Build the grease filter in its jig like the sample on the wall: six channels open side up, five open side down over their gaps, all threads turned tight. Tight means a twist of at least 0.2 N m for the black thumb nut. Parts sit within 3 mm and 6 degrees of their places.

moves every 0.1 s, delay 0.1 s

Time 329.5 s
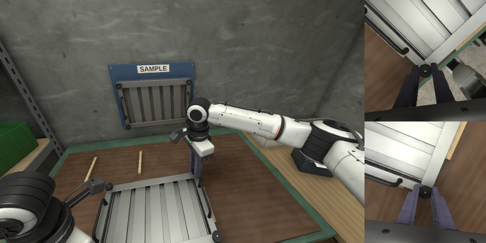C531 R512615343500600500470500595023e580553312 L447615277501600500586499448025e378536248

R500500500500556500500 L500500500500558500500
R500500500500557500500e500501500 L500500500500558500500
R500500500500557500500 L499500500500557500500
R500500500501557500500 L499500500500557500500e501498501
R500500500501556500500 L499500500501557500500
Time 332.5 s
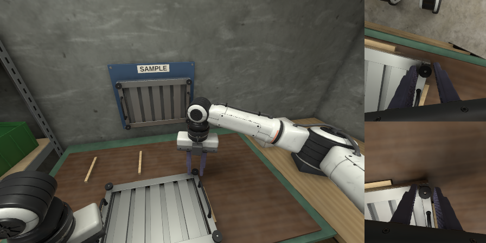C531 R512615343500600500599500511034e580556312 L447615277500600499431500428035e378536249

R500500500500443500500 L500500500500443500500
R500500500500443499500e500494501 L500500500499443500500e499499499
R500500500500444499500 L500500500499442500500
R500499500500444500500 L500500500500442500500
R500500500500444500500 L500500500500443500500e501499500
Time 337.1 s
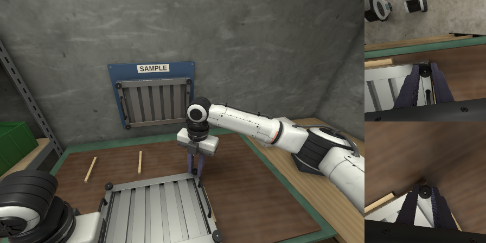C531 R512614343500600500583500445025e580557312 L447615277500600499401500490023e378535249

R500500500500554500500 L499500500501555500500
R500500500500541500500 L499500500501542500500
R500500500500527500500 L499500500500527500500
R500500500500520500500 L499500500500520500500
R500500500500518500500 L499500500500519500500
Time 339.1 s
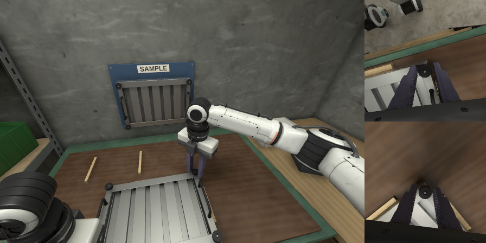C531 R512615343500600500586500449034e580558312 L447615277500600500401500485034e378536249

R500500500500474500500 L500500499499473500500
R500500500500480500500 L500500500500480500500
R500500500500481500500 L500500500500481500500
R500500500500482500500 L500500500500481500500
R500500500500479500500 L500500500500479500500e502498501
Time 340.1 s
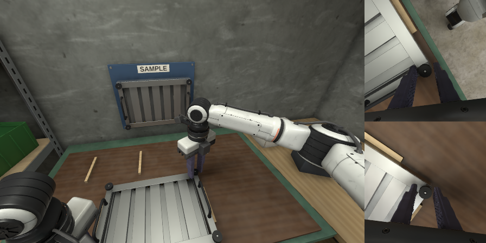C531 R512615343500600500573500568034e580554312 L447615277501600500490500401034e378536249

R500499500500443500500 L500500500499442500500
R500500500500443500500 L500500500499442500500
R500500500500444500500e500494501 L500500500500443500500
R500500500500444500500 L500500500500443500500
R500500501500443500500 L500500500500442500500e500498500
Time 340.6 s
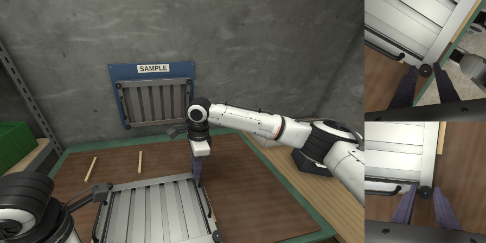C531 R512614343500600500465500594034e581552313 L447615277501600500589499454034e377536248

R500500500500443500500 L500500500499442500500
R500500500500444500500 L501500500499443500500
R500500500500444500500 L500500500500443500500e501499501
R500500500500444500500 L500500500500443500500
R500500500500443500500 L500500500500442500500
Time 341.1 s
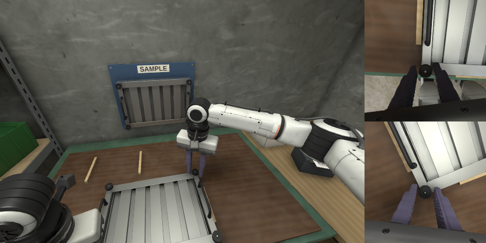C531 R512615343500600500403500525034e581552313 L447615277500600501588499548034e378537249

R500500500500447500466 L500500500500446500466
R500500500500468501500 L500500500500467500500e500498500
R500500500500489501500e502496500 L500500500500489500500
R500500500500498500500
hold
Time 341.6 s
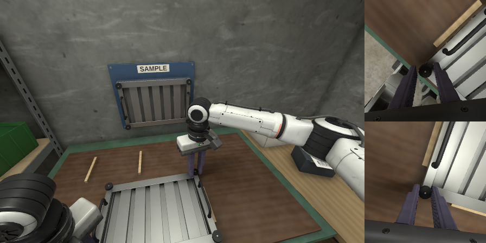C531 R512615343500600500407500464024e581551313 L447615277500600501543499590028e378536249

hold
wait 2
R500500500500524500500 L500501500500524500500
R500500500500547500500 L500501500500548500500
R500500500500555500500 L500501500500556500500
R500500500500556500500 L500501500500557500500e499499499
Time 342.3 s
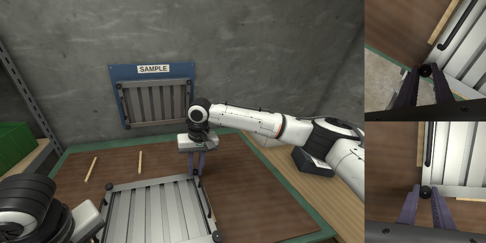C531 R512615343500600500400500509023e581552313 L447615277500600501578499562025e378537249

R500500500500556500500 L500501500500557500500
R500500500500556500500e500501500 L500501500500557500500
R500500500500556500500 L500501500500557500500
R500500500500556500500 L500501500500558500500e500497500
R500500500500555500500 L500501500500558500500
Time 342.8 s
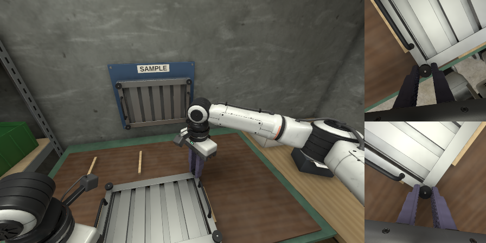C531 R512615343500600500450500586023e581552312 L447615277501600500595499470025e378536249

R500500500500555500500e500499500 L500501500500557500500
R500500500500556500500 L500501500500557500500
R500500500500556500500 L500501500500557500500
R500500500500556500500 L500501500500557500500
R500500500500556500500 L500501500500557500500e499500500
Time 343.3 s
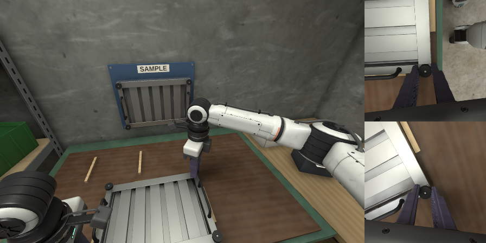C531 R512615343500600500559500581023e580554312 L447615277500600499507499400025e378536249

R500500500500556500500 L500501500500557500500
R500500500500556500500 L500501500500558500500e499498500
R500500500500556500500 L500501500500558500500
R500500500500554500500e500500500 L500501500500555500500
R500500500500544500500 L500501500500544499500
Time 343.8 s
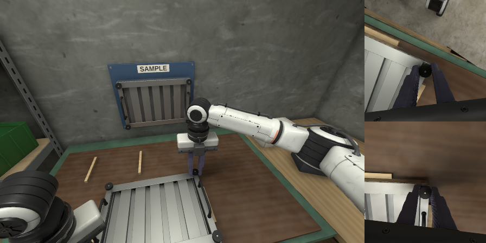C531 R512615343500600500600500499023e580556312 L447615277500600499421499438025e378536249

R500500500500533500500 L500501500500534500500
R500500500500529500500 L499501500500529500500
R500500500500528500500 L499501500500528500500e499498499
R500500500500527500500 L500500500500528500500
R500500500500528500500 L500500500500528500500
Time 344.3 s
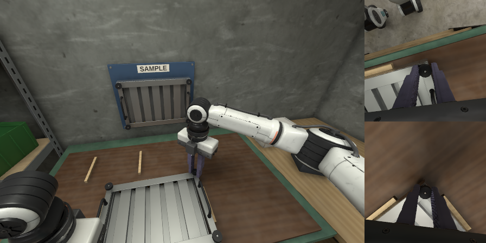C531 R512615343500600500574500433023e580557312 L447615277500600500400500506025e378535249

R500500500500528500500 L500500500500528500500
R500500500500526500500 L499500500500526500500
R500500500500517500500 L499500500500516500500
R500500500500508500500
hold
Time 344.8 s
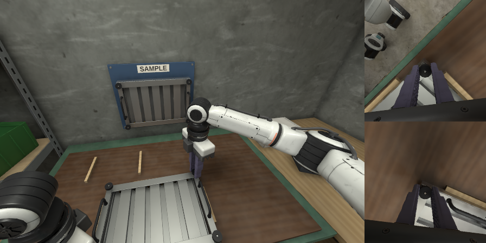C531 R512615343500600500544500410024e579559312 L447615277500600500410500544024e378536249

hold
L500500500500505500500
L500500500500510500500
L500500500500517500500e500497500
L500500500500524500500
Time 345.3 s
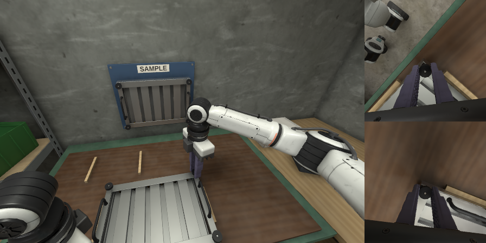C531 R512615343500600500542500409024e579559312 L447615277500600500415500553023e378535249

L500500500500528500500
L499500500500527500500
L499500500500518500500
hold
hold
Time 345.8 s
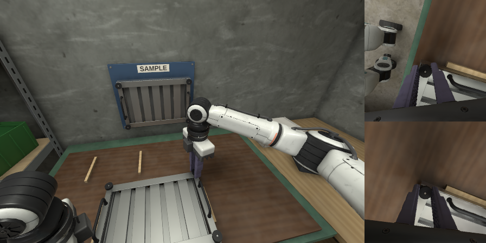C531 R512615343500600500542500409024e579559312 L447615277500600500442500581025e378535249

R500500500500500500511 L500500500501501500510
hold
L500500500500500500500
hold
hold
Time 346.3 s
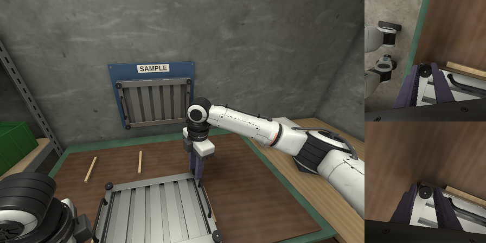C531 R512615343500600500542500409035e579559312 L447615277500600500442500581035e378536249

hold
R500498500 L500498500
R502487499 L498488499
R506474498e506486501 L495475497
R515462497e513477500 L487462491
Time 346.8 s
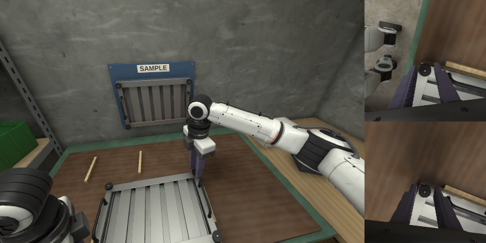C531 R514609343500600500542500409035e581556312 L446609276500600500442500581035e377533247

R525455495e523463497 L479455485
R532460493e530466492 L473461480
R535471492e530480489 L471472479e484500459
R527483494e522490490 L478483485e488519474
R516490497e513491494 L486490491e493529490
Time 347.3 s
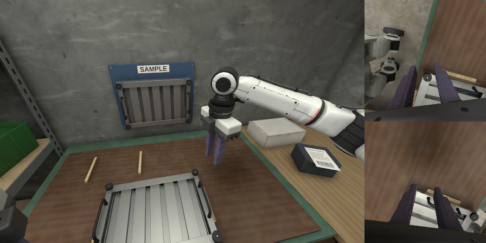C531 R528592340500600500542500409035e592544309 L434592268500600501442499581035e370529231

R507495499 L492496496e497520498
hold
L500500500
hold
hold
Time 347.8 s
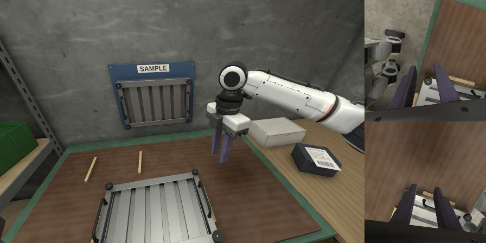C531 R531590339500600500542500409035e596541307 L431590266500600500442500582035e368536228

hold
hold
hold
hold
hold
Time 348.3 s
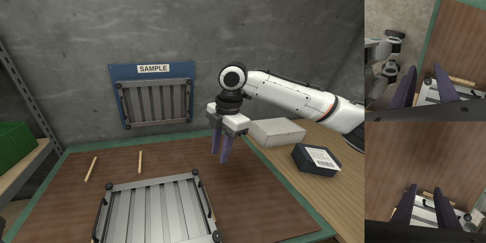C531 R531590339500600500542500409035e596541307 L431590266500600500442500581035e368536228

hold
hold
hold
hold
hold
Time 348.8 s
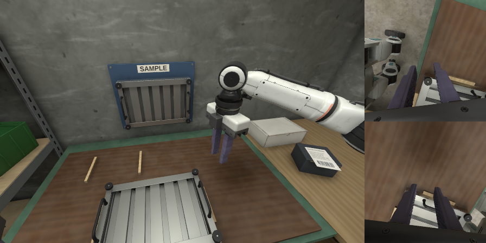C531 R531590339500600500542500409035e596541307 L431590266500600500442500581035e368536228

done
